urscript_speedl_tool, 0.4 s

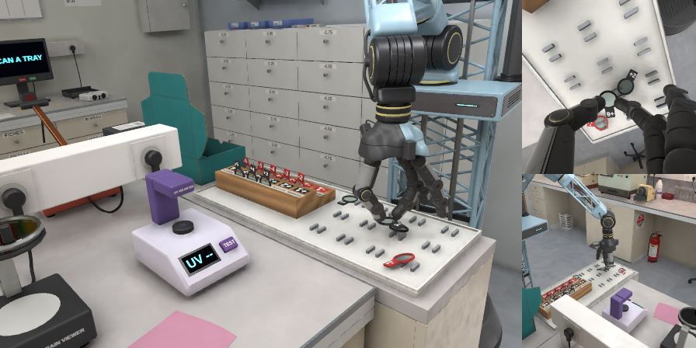R 225 356 721, 0 100 -1, 97 0 24, 14, tips 0 -18 175, 30 99 175, 0 19 178, -30 97 176. Camera 430, -2 35 94, 100 5 0

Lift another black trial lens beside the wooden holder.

speedl(in_tool([0.193, -0.176, -0.040, 0.00, 0.00, 0.72]), a=5)
rq_move(255)
set_thumb([0.000, -0.003, 0.002])
set_index([0.000, -0.003, -0.001])
set_middle([0.000, 0.003, 0.000])
set_ring([0.000, 0.003, -0.003])
